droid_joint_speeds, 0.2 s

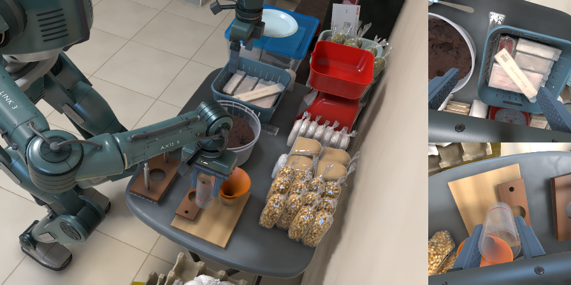R joints 73 23 -83 79 74 -87 -33, 515 -93 105, 1 -1 -100, -100 1 -1, 43. L joints 74 58 -70 107 84 -98 46, 443 281 208, 0 0 -100, 0 100 0, 110. Torso joints 243. Base. Camera 718 -680 897, -22 66 -72, 91 40 9

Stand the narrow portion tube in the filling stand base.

[-0.13, 0.05, -0.03, 0.75, -0.12, -0.11, 0.68, 0.64, 0.00, 0.00, 0.00, 0.00, 0.00, 0.00, 0.00, 0.00, 0.000, 0.000, 0.000, 0.00]
